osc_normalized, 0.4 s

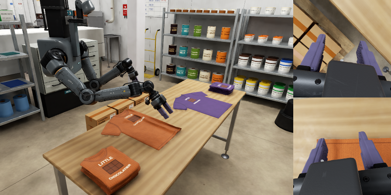R 785 -380 159, 65 -26 -72, -42 -90 -6, 59. L 545 167 141, 43 0 -91, 0 -100 0, 59. Base. Camera 691 -1452 730, -4 92 -40, 100 5 2

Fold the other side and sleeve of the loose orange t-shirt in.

[-0.232, -0.341, -0.353, 0.055, 0.234, -0.211, -0.25, 0.000, 0.000, 0.000, 0.000, 0.000, 0.000, -0.26, 0.000, 0.000, 0.000]
